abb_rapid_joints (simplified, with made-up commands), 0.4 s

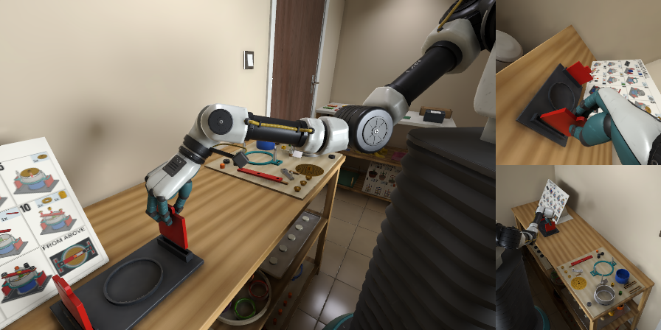R joints 46 -11 55 8 -62 -47, 679 -82 111, 20 -15 -97, 70 72 3, 3, tips 16 35 124, 24 53 126, 6 54 125, -10 43 56, -22 42 51. Torso joints 389. Base. Camera 559 349 425, -10 -90 -41, -99 11 2
MoveAbsJ [45.6,-11.4,55.3,7.5,-62.2,-46.7], v10, fine, tool0;
g_MoveTo 3.2;
Set_thumb [16.1,35.4,124.4];
Set_index [24.0,52.8,125.6];
Set_middle [6.0,54.4,125.3];
Set_ring [-9.9,42.9,55.6];
Set_little [-21.9,41.5,50.8];
Set_torso [389.4];
Set_base [0.0,0.0,0.0];

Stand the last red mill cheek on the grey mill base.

MoveAbsJ [45.9,-10.8,51.9,9.0,-59.4,-48.5], v50, fine, tool0;
g_MoveTo 0.0;
Set_thumb [20.7,50.4,119.3];
Set_index [21.2,41.9,121.6];
Set_middle [5.6,49.5,123.1];
Set_ring [-10.0,43.1,55.3];
Set_little [-21.5,41.5,50.8];
